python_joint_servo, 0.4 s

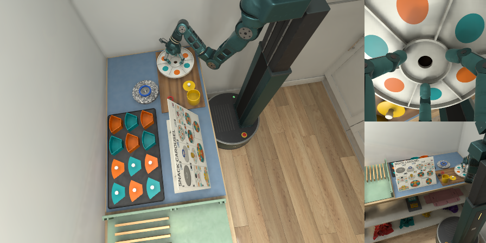R joints 38 18 117 34 -106 142, 425 -192 58, 0 0 -100, -95 -31 0, 66, tips 0 -39 152, 37 21 153, -36 21 153. Torso joints 669. Base. Camera 434 668 1117, 1 -37 -93, -99 14 -6
arm.servo_j([0.656, 0.316, 2.036, 0.587, -1.858, 2.486])
arm.gripper.move(0.066)
arm.move_thumb(0.000, -0.039, 0.152)
arm.move_index(0.037, 0.021, 0.153)
arm.move_middle(-0.036, 0.021, 0.153)
torso.move(0.669)
base.move(0.000, 0.000, 0.000)

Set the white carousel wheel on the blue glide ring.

arm.servo_j([0.429, 0.458, 1.960, 0.483, -1.848, 2.629])
arm.gripper.move(0.051)
arm.move_thumb(0.000, -0.015, 0.144)
arm.move_index(0.005, 0.003, 0.139)
arm.move_middle(-0.005, 0.002, 0.139)
base.move(0.000, 0.000, 0.001)
